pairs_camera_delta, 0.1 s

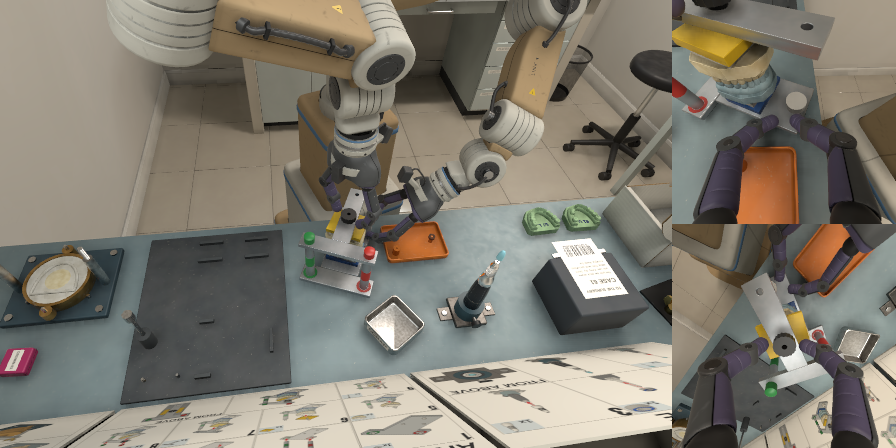R 21 -18 665, -4 63 78, 74 54 -40, 35, tips 0 -26 146, 0 25 146. L 68 8 775, -78 48 40, -16 -77 61, 12, tips 0 15 146, 0 -14 147. Base. Camera 630, 4 -63 -78

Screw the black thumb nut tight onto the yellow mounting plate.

R: position x=+0 y=-1 z=-2 rotation rx=+1.0 ry=-17.3 rz=-21.3 grip=+1 thumb thumb_x=+0 thumb_y=-1 thumb_z=+0 index index_x=+0 index_y=+0 index_z=+0 | L: position x=+0 y=+4 z=+5 rotation rx=-0.3 ry=+0.4 rz=-0.8 grip=+1 thumb thumb_x=+0 thumb_y=-1 thumb_z=+0 index index_x=+0 index_y=-1 index_z=+0 | base forward=+0 left=+0 turn_left=+0.0
